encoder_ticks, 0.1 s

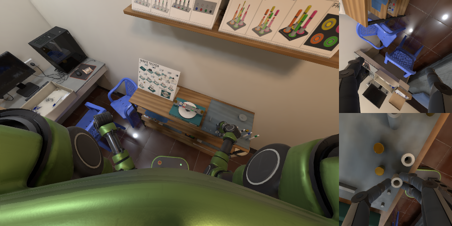R joints 33 -8 87 33 -52 123, 414 -384 43, 0 -1 -100, -99 -16 0, 15, tips 0 -16 145, 12 16 146, -12 17 146. L joints 35 -17 124 -26 -106 -32, 327 461 224, 42 39 -82, -90 5 -44, 126, tips 0 75 145, 12 -74 147, -12 -74 147. Torso joints 825. Base. Camera 94 5 990, 44 4 -90, 8 -100 0
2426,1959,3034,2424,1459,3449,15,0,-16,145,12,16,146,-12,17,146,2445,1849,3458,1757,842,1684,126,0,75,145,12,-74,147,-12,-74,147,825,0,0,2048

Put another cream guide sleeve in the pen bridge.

2426,1957,3043,2421,1454,3454,0,0,-2,139,12,4,142,-12,6,142,2445,1849,3458,1757,842,1684,126,0,75,145,12,-74,147,-12,-74,147,825,0,0,2048
